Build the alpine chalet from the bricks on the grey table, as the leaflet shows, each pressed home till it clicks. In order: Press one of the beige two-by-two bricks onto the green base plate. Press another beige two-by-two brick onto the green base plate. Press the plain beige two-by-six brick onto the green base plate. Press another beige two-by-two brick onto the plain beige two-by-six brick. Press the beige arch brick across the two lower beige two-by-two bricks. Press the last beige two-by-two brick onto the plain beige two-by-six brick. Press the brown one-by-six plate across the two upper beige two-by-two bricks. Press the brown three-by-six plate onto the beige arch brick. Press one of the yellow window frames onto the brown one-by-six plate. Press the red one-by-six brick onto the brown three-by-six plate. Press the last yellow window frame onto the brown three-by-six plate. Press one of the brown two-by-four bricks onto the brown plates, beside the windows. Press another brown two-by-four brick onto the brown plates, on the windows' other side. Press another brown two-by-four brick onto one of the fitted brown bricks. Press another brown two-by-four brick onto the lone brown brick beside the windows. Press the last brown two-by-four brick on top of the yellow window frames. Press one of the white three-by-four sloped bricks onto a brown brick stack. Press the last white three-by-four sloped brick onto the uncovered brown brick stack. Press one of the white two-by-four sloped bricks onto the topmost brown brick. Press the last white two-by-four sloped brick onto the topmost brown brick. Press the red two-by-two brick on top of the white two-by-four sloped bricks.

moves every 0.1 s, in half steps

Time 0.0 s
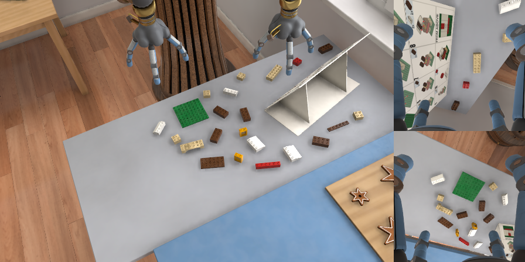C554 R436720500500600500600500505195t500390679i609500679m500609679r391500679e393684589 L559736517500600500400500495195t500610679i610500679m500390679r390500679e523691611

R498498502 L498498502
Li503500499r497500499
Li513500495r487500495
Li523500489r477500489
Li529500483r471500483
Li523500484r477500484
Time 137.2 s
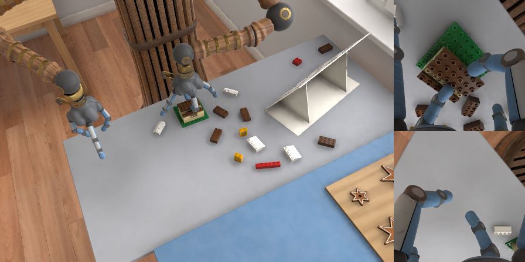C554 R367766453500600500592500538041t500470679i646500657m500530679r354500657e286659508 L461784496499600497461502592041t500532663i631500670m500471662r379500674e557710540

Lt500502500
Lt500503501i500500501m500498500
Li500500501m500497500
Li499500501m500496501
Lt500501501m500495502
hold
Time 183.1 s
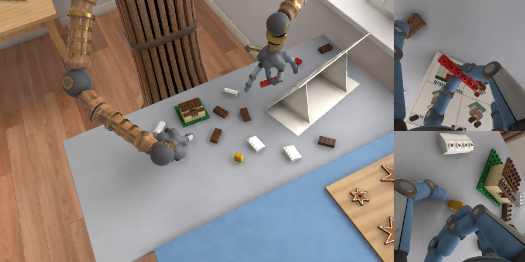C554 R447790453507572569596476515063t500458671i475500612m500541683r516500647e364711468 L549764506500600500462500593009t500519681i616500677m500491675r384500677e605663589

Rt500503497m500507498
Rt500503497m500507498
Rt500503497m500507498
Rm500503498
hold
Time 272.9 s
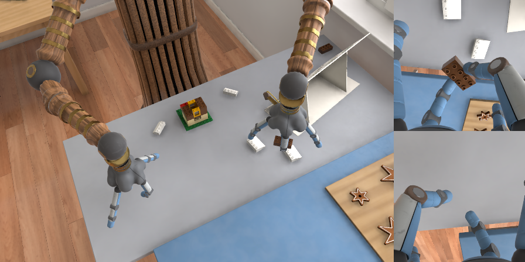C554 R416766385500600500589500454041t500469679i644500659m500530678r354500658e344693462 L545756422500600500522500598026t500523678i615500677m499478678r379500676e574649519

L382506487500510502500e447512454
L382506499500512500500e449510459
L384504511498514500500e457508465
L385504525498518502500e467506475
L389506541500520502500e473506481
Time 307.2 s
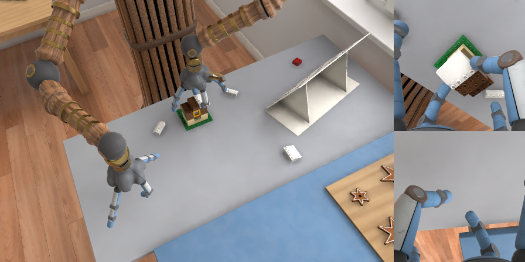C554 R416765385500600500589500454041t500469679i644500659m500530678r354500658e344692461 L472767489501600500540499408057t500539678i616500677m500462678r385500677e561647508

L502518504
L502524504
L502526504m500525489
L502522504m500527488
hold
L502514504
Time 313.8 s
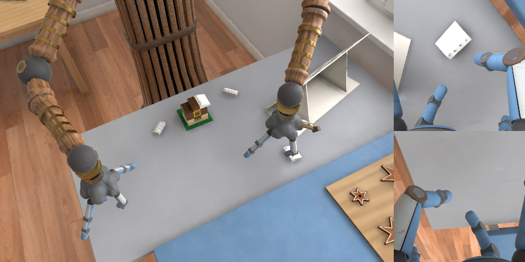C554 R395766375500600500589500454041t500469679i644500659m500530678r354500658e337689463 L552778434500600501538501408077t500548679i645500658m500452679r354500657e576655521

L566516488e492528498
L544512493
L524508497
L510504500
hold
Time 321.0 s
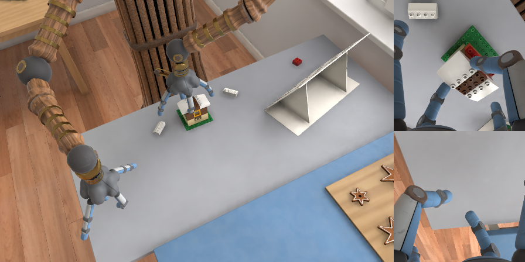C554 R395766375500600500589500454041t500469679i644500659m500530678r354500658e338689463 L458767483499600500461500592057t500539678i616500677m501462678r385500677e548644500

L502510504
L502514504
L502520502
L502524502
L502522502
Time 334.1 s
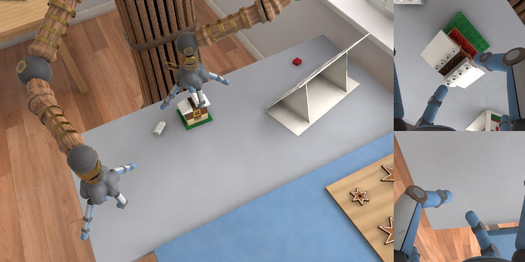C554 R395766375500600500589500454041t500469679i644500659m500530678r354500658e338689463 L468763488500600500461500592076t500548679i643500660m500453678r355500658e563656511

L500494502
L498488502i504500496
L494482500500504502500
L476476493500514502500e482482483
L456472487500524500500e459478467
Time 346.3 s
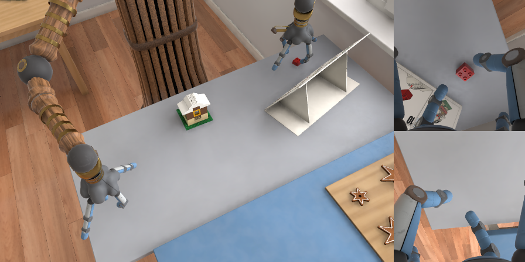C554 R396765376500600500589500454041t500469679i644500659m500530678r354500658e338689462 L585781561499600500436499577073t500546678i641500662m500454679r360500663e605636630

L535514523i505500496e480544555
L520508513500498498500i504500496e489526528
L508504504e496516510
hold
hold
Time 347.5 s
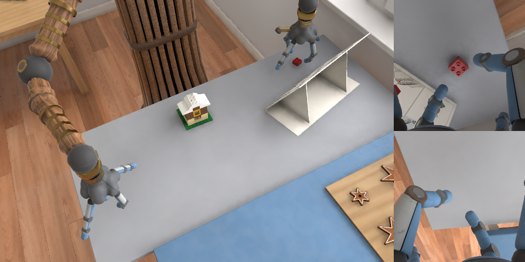C554 R396765375500600500589500454041t500469679i644500659m500530678r354500658e338689462 L589783563500600500435500576073t500546678i646500658m500454679r360500663e602642639

hold
hold
L498506500t500496500m500504500
L498514500
L498524500500498500500t500496500m500505500
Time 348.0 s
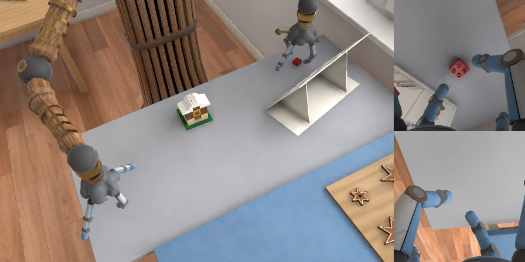C554 R396765375500600500589500454041t500469679i644500659m500530678r354500658e338689462 L589785563500600500435500576066t500543678i646500658m500457679r360500663e602644639

L500530500t500496500m500505500
L500526500t500496500m500504500
L498516502t500498500m500504499
Lt500490496i495500504m500516494r497500497
L498500502t500499500i500501500m500503499r494500495
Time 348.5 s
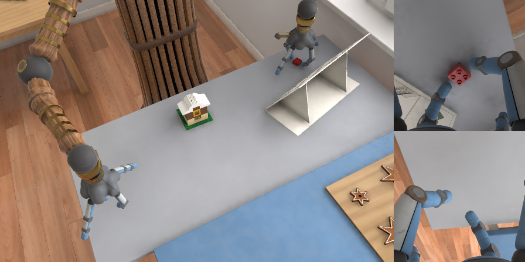C554 R396765375500600500589500454041t500469679i644500659m500530678r354500658e338689462 L589791563500600500435500576046t500534676i644500659m500468676r361500663e602649638

Lt500493497i496500503m500510496r496500497
Lt500504502i503500498m500492503r495500496
Lt500502502m500496503r497500497
Lt500501503m500498504
Lt500497501r498500498
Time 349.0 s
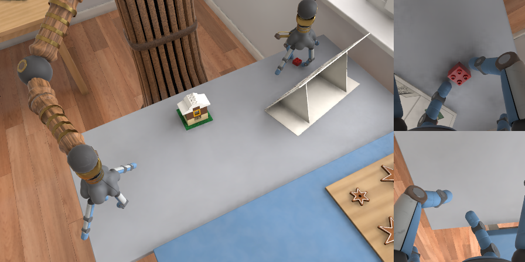C554 R396765375500600500589500454041t500469679i644500659m500530678r354500658e338689462 L589791562500600500435500576050t500535679i646500657m500466679r358500661e602649638

Lt500495500m500505500
Lt500495500m500506500
Lt500495500m500506500
Lt500495500m500506500
Lt500495500m500506500
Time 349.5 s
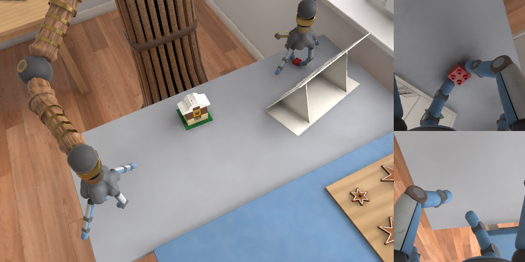C554 R396765375500600500589500454041t500469679i644500659m500530678r354500658e338689462 L589791563500600500435500576034t500527679i646500657m500474679r357500661e602649638

Lt500495500m500506500
Lt500495500m500506500
Lt500499500m500502499
Lt500494497i498500502m500510495r498500498
Lt500489494i494500505m500517490r502500502
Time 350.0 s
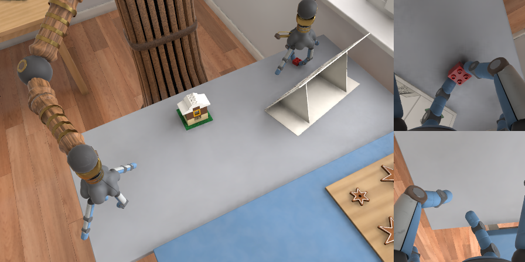C554 R396765375500600500589500454041t500469679i644500659m500530678r354500658e338689462 L589791563500600500435500576027t500524679i645500658m500477679r358500661e602649638

Lt500486492i490500508m500521488r506500505
L498496502r508500506
L498486500t500486492i492500506m500521488r509500506
L494476498t500486493i492500506r507500505
L478468487500502500500i492500505r508500505e506482488
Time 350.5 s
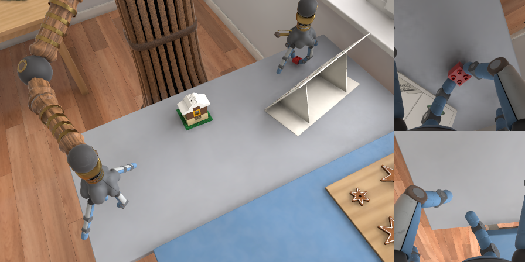C554 R396765375500600500589500454041t500469679i644500659m500530678r354500658e338689462 L588787562500600500435500576026t500523678i632500669m500478679r369500669e602647638

L459464475500504500500i492500505r508500505e511484476
L435464458500506500500i493500504e513500462
L417468448500506500500i492500504r505500503e513518452
L408470443500506500500e514528444
L406470441500506500500i494500503r503500502e514532434
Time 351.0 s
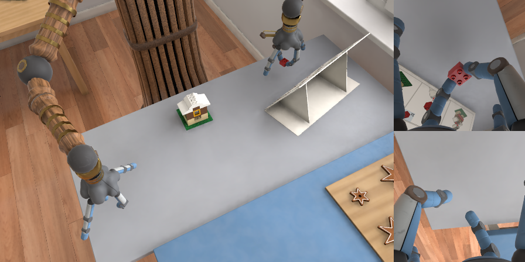C554 R396765375500600500589500454041t500469679i644500659m500530678r354500658e338689462 L568778549500600500439500579026t500523678i621500675m500478679r377500674e604648629

L408470441500506500500i494500503r502500501e514530422
L408470441500508500500e512530414
L408470441500508500500e509534410
L406470441500506500500e505536404
L406470443500506502500e499536400
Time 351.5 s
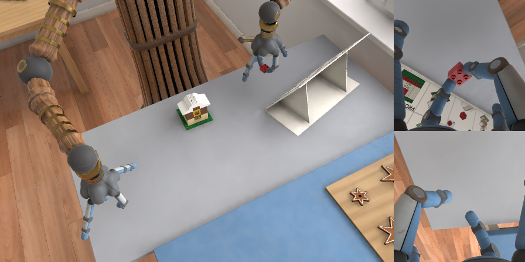C554 R396765375500600500589500454041t500469679i644500659m500530678r354500658e338689462 L543770532500600500444500583026t500523678i616500677m500478679r379500675e607657606

L406470443500508502500m499521489r501500500e493536394
L408470441500508500500e489534390
L408470441500506500500e479532383
L408470441500506500500r503500501e473530383
L408470441498508500500e465528383
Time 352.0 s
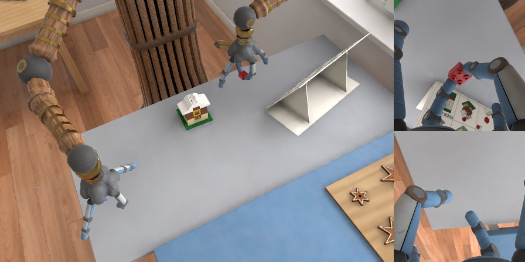C554 R395766375500600500589500454041t500469679i644500659m500530678r354500658e338689462 L518762516500600500449500586026t500523679i616500677m500478679r382500676e602666576

L408470443498508500500m500521489r504500501e459524385
L408470443498506500500e451520387
L408476443500506502500e443520390
L408482441500508502500e437516392
L406488439498508502500e431518398
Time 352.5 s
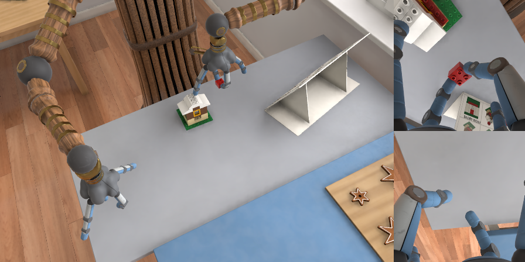C554 R395766375500600500589500454041t500469679i644500659m500530678r354500658e338689463 L492756499500600501455500589026t500523679i616500677m500478679r385500677e588672544

L408490441498508500500e427516404
L412490445498506500500e426510414
L417490450498506502500e430506426
L433496458e442506444
L449502469498504502500
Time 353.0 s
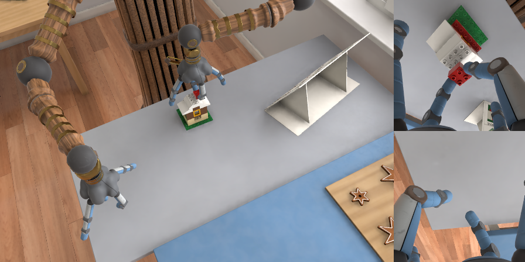C554 R395766375500600500589500454041t500469679i644500659m500530678r354500658e338689463 L470754485500600501460500592026t500523679i616500677m500478679r385500677e569674522

L469506481
L484508492
L496506498
hold
hold
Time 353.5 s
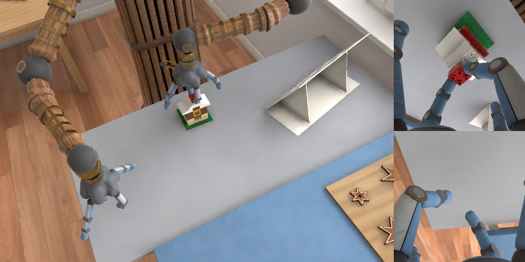C554 R395766375500600500589500454041t500469679i644500659m500530678r354500658e338689463 L467756483500600500461500592026t500523679i616500677m500478679r385500677e564676519

L500498502
L500500502m501521488
L500506502500504500500
L502512502
L502512502498502500500
L502508502
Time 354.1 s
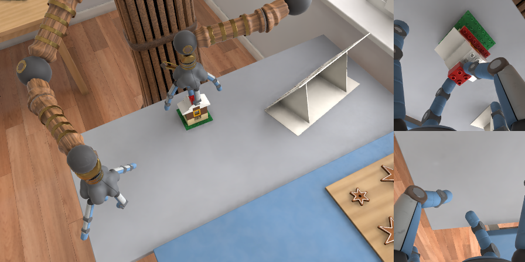C554 R395766375500600500589500454041t500469679i644500659m500530678r354500658e338689463 L467758483500600500462500593025t500523679i616500677m501478679r385500677e564677519

L500508504
L500514502
L500518502
L500516502
L502516502
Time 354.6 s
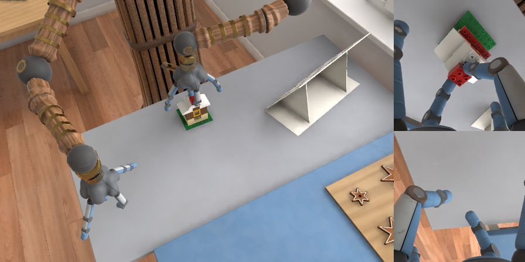C554 R395765375500600500589500454041t500469679i644500659m500530678r354500658e338689462 L467759483500600500463500593025t500523678i616500677m500478679r385500677e564678519

hold
L502510502
L502506502
L502502502
L500498502e498492494
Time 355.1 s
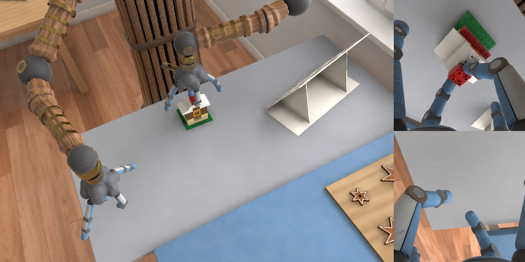C554 R395766375500600500589500454041t500469679i644500659m500530678r354500658e338689462 L467759483500600500463500593025t500523678i616500677m500478679r385500677e564678520

L500498502
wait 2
Lt500493497m500511495
Lt500500499m500501500
Lt500501500m500499500
Lt500501500m500499500
Lt500502500m500498499
Lt500503500i502500499m500497500r498500499
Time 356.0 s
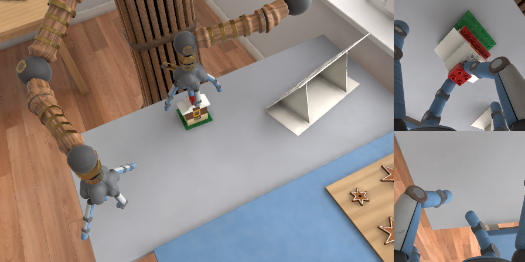C554 R395766375500600500589500454041t500469679i644500659m500530678r354500658e338689463 L467759483500600499462501593030t500526679i616500677m500476679r385500677e564677519

Lt500509500i514500493m500490500r487500493
Li517500491m500492500r479500489
Lt500504500i520500487r482500490
Li516500488r484500489
Li512500490r489500491
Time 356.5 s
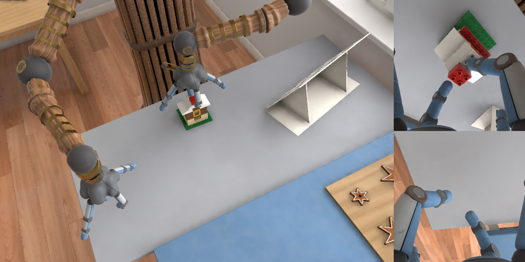C554 R395766375500600500589500454041t500469679i644500659m500530678r354500658e338689463 L467759483500600499462501593047t500533679i637500664m500467679r364500665e564677519

Li508500494r491500493
L502496502r495500496
Li502500498
hold
L500496504r499500499
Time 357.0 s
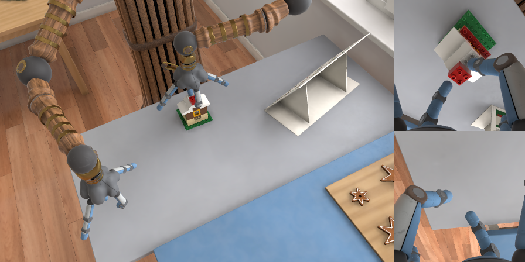C554 R395766375500600500589500454041t500469679i644500659m500530678r354500658e338689463 L467759482500600499462501593047t500533679i645500658m500467679r355500658e564676519

L500490504500502500500
L502484504
L512474512500510500500
L525464527500526500500
L543462541500546500500
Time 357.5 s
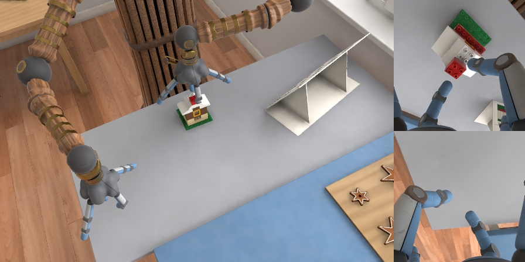C554 R395766375500600500589500454041t500469679i644500659m500530678r354500658e338689463 L469753485500600499472501596047t500533679i645500657m500467679r354500657e567673520

L560470556500562500500e559444534
L570474566502572498500e567436542
L574476570502576498500e565438550
L570478568502576500500e560436554
L568480564502572500500
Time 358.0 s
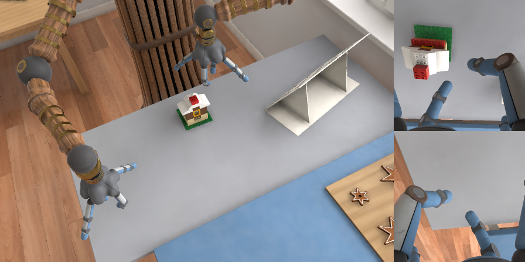C554 R395766375500600500589500454041t500469679i644500659m500530678r354500658e338689463 L487746502499600499538501593047t500533679i646500657m500467679r354500657e585656533

L560482558502562498500
L549486547502550498500
L535492535502536498500
L523496523502524500500
L514500514500512500500
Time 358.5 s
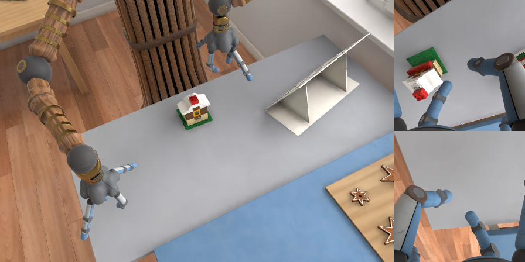C554 R395766375500600500589500454041t500469679i644500659m500530678r354500658e338689463 L499743513500600500573500568047t500533679i646500657m500467679r354500657e594646544

hold
hold
hold
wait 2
L502500504
Le500492498
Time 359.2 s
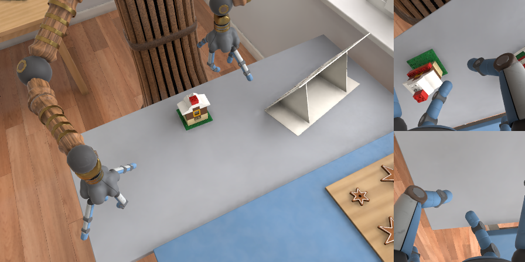C554 R395766375500600500589500454041t500469679i644500659m500530678r354500658e338689463 L499743513500600500574500567047t500533679i646500657m500467679r354500657e595645545

hold
L502498502
hold
hold
hold
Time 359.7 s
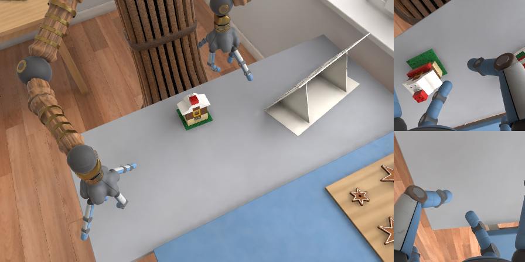C554 R395766375500600500589500454041t500469679i644500659m500530678r354500658e338689463 L500743513500600500574500567047t500533679i646500657m500467679r354500657e595644545

hold
hold
hold
hold
hold
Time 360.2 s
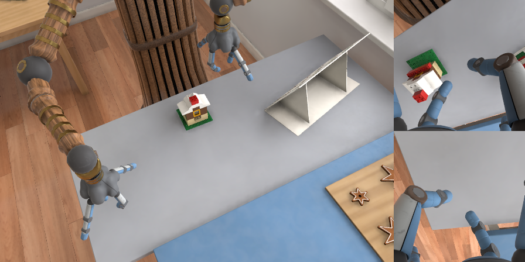C554 R395766375500600500589500454041t500469679i644500659m500530678r354500658e338689463 L500743513500600500574500567047t500533679i646500657m500467679r354500657e595644545

done
